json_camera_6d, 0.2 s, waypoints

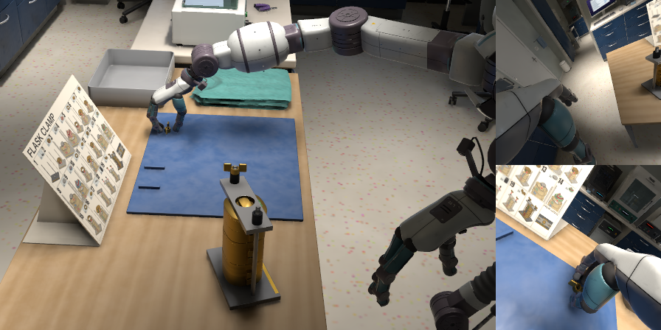R -256 -124 1998, -4 84 54, -100 -3 -3, 29, tips 22 33 153, 34 83 154, 9 82 155. L 274 185 1021, -5 84 54, 91 -18 36, 119, tips 22 14 152, 30 -130 154, 6 -130 154. Base. Camera 1019, 4 -84 -54
{"right": {"position": [-0.256, -0.124, 1.998], "rotation": [0.004, 0.537, -0.844, -0.999, -0.035, -0.027], "gripper": 0.029, "thumb": [0.022, 0.033, 0.153], "index": [0.034, 0.083, 0.154], "middle": [0.009, 0.082, 0.155]}, "left": {"position": [0.274, 0.185, 1.021], "rotation": [-0.405, -0.514, 0.757, 0.913, -0.183, 0.364], "gripper": 0.119, "thumb": [0.022, 0.014, 0.152], "index": [0.030, -0.130, 0.154], "middle": [0.006, -0.130, 0.154]}, "base": [0.000, 0.000, 0.000]}

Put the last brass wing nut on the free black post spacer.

{"right": {"position": [-0.256, -0.124, 1.998], "rotation": [0.004, 0.537, -0.844, -0.999, -0.035, -0.027], "gripper": 0.022, "thumb": [0.022, 0.037, 0.153], "index": [0.034, 0.079, 0.154], "middle": [0.009, 0.076, 0.155]}, "left": {"position": [0.274, 0.185, 1.021], "rotation": [-0.405, -0.514, 0.757, 0.913, -0.183, 0.364], "gripper": 0.119, "thumb": [0.022, 0.014, 0.152], "index": [0.030, -0.130, 0.154], "middle": [0.006, -0.130, 0.154]}, "base": [0.000, 0.000, 0.000]}
